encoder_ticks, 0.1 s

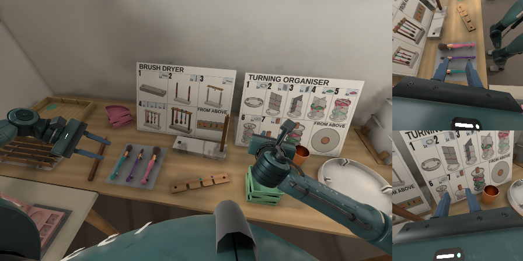R joints 36 34 -65 119 -18 -92 -106, 510 -164 173, 88 -26 -40, -25 -97 8, 37. L joints -2 74 -10 90 125 -70 64, 396 372 133, 17 -75 -64, -93 9 -36, 40. Torso joints 427. Base. Head 10 46. Camera 109 13 577, 69 12 -72, 17 -99 0
2462,2432,1312,3404,1838,1001,840,37,2025,2888,1932,3077,3472,1250,2771,40,427,0,0,2048,2157,2569

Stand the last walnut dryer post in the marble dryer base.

2462,2510,1385,3431,1942,1005,834,37,2165,2834,1855,2990,3379,1127,2698,40,427,0,0,2048,2155,2568
